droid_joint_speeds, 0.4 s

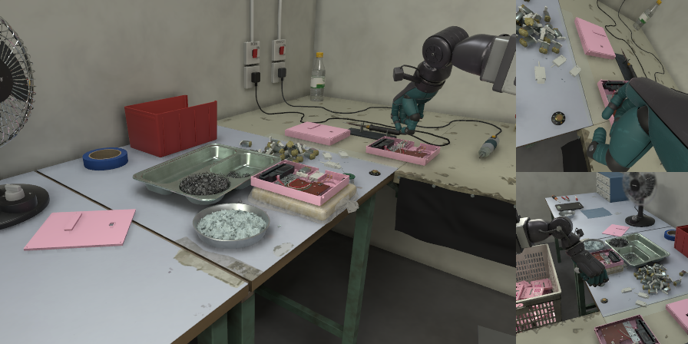R joints 61 97 11 -17 -68 32, 298 -525 829, 1 7 -100, -2 -100 -7, 2, tips 17 32 104, 18 63 104, 7 36 87, -9 31 78, -19 32 70. Torso joints 481. Camera 747 348 1097, -11 -92 -37, -99 11 1

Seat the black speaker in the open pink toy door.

[-0.17, -0.12, 0.051, -0.45, -0.17, 0.92, 0.97, 0.000, 0.000, 0.000, 0.000, 0.000, 0.000, 0.000, 0.000, 0.000, 0.000, 0.000, 0.000, 0.000, 0.000, 0.000, 0.000]
